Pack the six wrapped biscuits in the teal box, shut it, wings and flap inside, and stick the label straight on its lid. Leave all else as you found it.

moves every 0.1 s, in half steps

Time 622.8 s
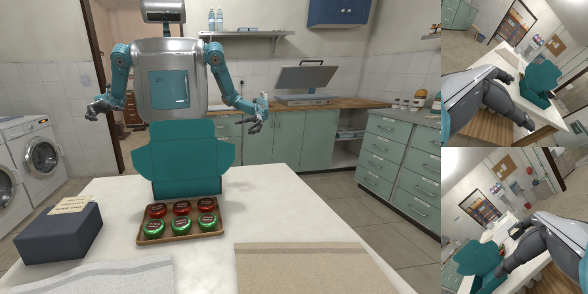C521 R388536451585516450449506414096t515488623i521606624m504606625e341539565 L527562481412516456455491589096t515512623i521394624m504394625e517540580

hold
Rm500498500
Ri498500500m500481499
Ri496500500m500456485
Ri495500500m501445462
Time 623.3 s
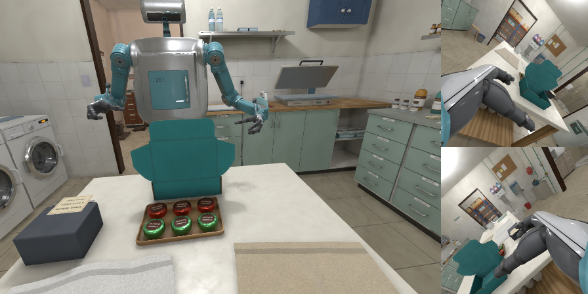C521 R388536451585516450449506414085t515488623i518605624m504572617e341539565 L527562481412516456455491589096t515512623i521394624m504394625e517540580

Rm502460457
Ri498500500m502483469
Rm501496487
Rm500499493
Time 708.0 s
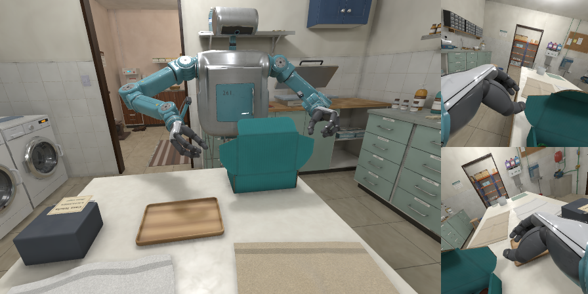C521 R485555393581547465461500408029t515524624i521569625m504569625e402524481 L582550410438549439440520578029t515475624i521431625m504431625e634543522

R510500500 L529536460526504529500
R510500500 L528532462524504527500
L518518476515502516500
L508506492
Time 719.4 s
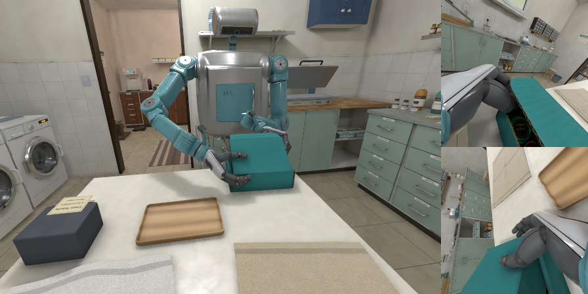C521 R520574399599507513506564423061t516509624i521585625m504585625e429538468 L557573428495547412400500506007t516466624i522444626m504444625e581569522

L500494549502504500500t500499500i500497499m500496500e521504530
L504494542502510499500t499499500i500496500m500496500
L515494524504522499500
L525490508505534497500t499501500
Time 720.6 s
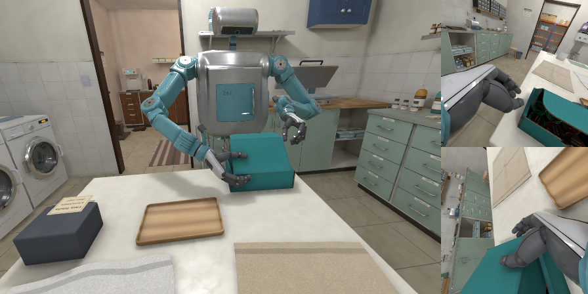C521 R520574399599507513506564423061t515509624i521585625m504585625e429538468 L567561436448560439424500565012t515467624i522440626m504439625e625553529

L458416520521518483500
L430430516518514484500
Rt498499500 L406460503513508489500
Rt498499501 L390490493e398528415
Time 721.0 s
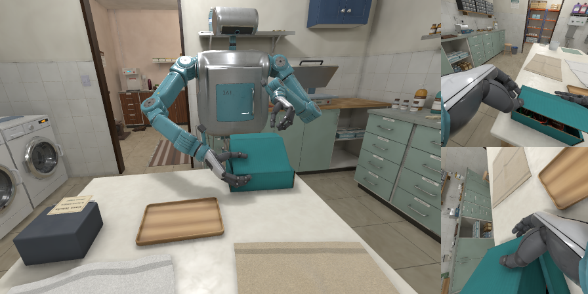C521 R520574399599507513506564423061t515509624i521585625m504585625e429538468 L551550439450571451430500571012t515467624i522440626m504439625e617553511

L384504487e393524432
L384506487e392518446
R500500502 L384506487e394510455
L391506489e403504466
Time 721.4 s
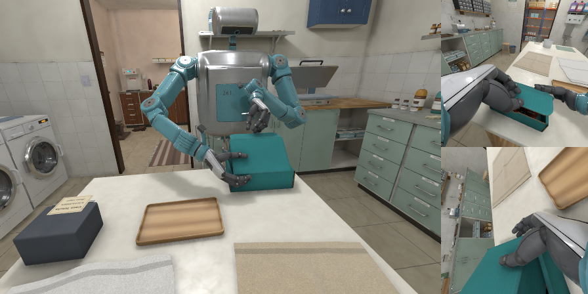C521 R520574399599507513506564423061t515509625i521585625m504585625e429538468 L527551436450571451430500571012t515467624i522440626m504439625e594557498

Rt498500499 L430502493e439500481
hold
hold
L502500500
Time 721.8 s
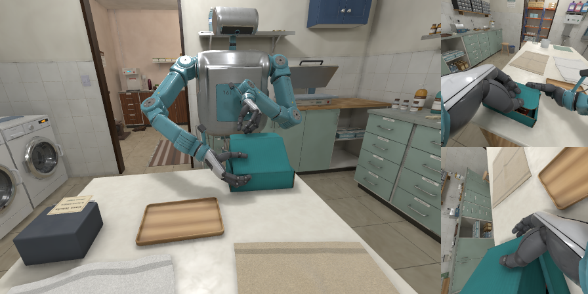C521 R520574399599507513506564423061t515509625i521585625m504585625e429538468 L521552436450571451430500571012t515467624i522440626m504439625e586557496

Rt497500499
L500508500
L500518500
L500526500
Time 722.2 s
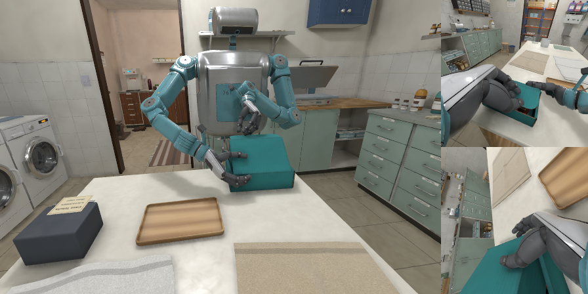C521 R520574399599507513506564423061t515509624i521585625m504585625e429538468 L521554436450571451430500571012t515467624i522440626m504440625e587557497

L500530500m501500500
L500530498
Rt498499500 L501526494
L500524492
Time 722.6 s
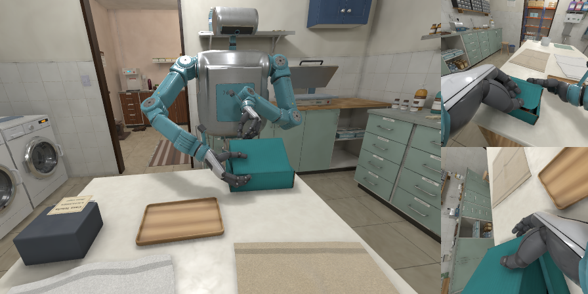C521 R520574399599507513506564423061t514509624i521585625m504585625e429538468 L521559435450571451430500571011t515467624i522440626m505441625e588559500

Rt499499501 L500524490
L501522488e508500500
R500500500498500500500 L501520488
R500500500496500499500t501501500 L501518486m499497501
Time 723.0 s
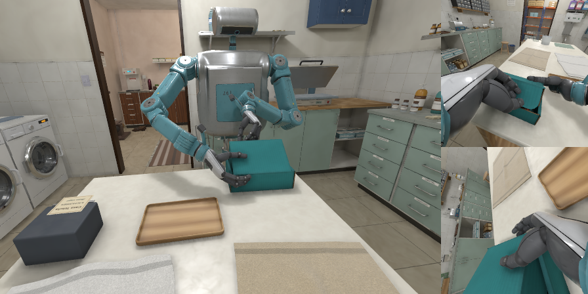C521 R520574399599507513506563423063t513508625i521585625m504586625e429538468 L521563433450571451430500571011t515467624i522440626m505442624e589559500

R500502500496500499500t502502500i500497500m500499500 L501518488
R500502502494500499500t502506500i500495500m500497500 L501520488m499495502
R501502502492500500500t501509500i500493500m500495500 L500522490
R501504504490500500500t500499500i500502500m500498500 L500524492m500494502
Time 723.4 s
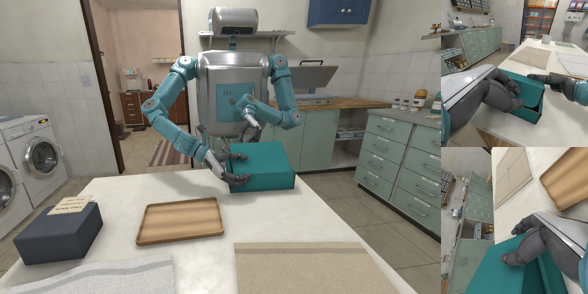C521 R520574399599507512506559419054t515514625i521579625m505587625e429539469 L521567432450571451430500571010t515467624i521441625m504442624e590560501

R501504504488500499500m500497500 L502524492m500494502
R501504504490500500500i500505500m499497500 L501524494m500494502
R501504504490500500500m499496500 L501520496i499497500m500494502
R503504505490498500500m499495499 L500516498
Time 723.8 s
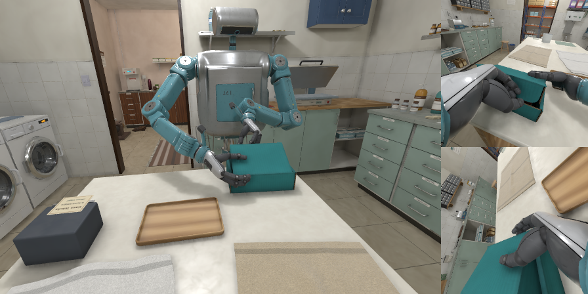C521 R520575399599508511506552414061t516510625i521585625m505588626e429542472 L521571431450571451430500571011t515467624i521441625m504440625e590561503

R503504505492498498500 L500514498m500495502
R503504505490498498500t499498499m499494499 L500514498i500497501
R502506507488500499500 L500512502e506498501
R502506509486500499500m499494500 L501510504
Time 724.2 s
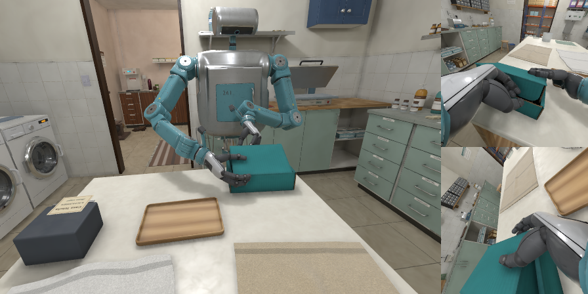C521 R520575400599508511506544411061t517509624i521585625m504587625e430545474 L521574432450571451430500571013t515467624i520440625m504438626e591561504

R502506509484500498500m499494500 L500508506i501498501
R500506506488498499500t497498500 L500506506m500498500
R503506505494498500500t495498500m500494499 Lm500499500
hold
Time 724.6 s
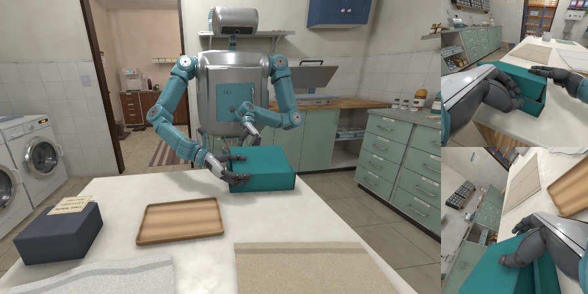C521 R520576400599508511507538408061t518508624i521585625m503585625e431548477 L521575433450571451430500571013t515467624i521440626m504438626e591561505

Rt494499500m501494500
Rt493499500 Lm499500500
R502504507498500500500
R502508509484500498500t492499500 L500496498i500498500m500501500
R501512511469498499500m500495499 L500494502
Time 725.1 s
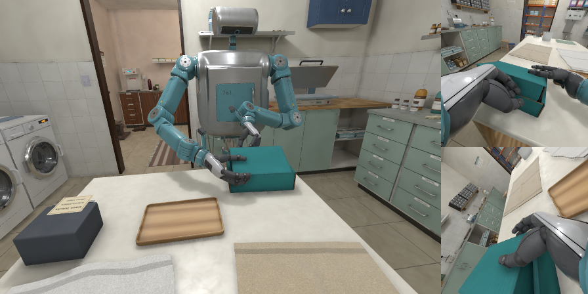C521 R520576400599508510507531405061t518508625i521585625m504584626e432550478 L521575433450571451430500571012t515467624i521441625m504439626e591561505

R501518511462498497500t491499500m500496499 L500486515
R501518511460500496500 L506480524499502498500m500501499
R500518508460500496500t492501499m500498500 L531476524495510486500
R500518506464500497500m500499500 L559474521494516476500i500501500e568480499
